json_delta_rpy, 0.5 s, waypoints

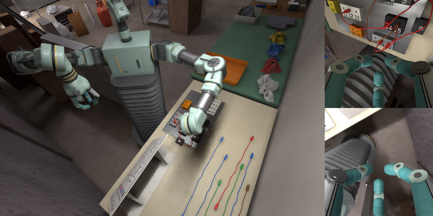R 438 -125 466, -1 0 -100, -1 -100 0, 23, tips 0 -20 147, 17 10 146, -17 9 146. L 430 307 241, -57 -3 -82, 82 5 -57, 24, tips 0 20 147, 17 -10 147, -17 -10 147. Base. Camera 850 248 947, -59 -8 -80, 1 99 -10

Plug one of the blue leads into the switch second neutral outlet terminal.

{"right": {"position": {"x": -0.7, "y": 1.3, "z": 0.7}, "rotation": {"roll": -0.1, "pitch": -0.1, "yaw": 0.1}, "thumb": {"thumb_x": 0.0, "thumb_y": -0.1, "thumb_z": 0.0}, "index": {"index_x": 0.2, "index_y": 0.2, "index_z": 0.1}, "middle": {"middle_x": -0.2, "middle_y": 0.2, "middle_z": 0.1}}, "left": {"rotation": {"roll": -0.1, "pitch": -0.1, "yaw": 0.0}, "thumb": {"thumb_x": 0.0, "thumb_y": -0.1, "thumb_z": 0.0}, "index": {"index_x": 0.3, "index_y": -0.2, "index_z": 0.3}, "middle": {"middle_x": 0.3, "middle_y": 0.2, "middle_z": -0.1}}, "base": {"forward": 106.8, "left": -74.8, "turn_left": 10.7}}
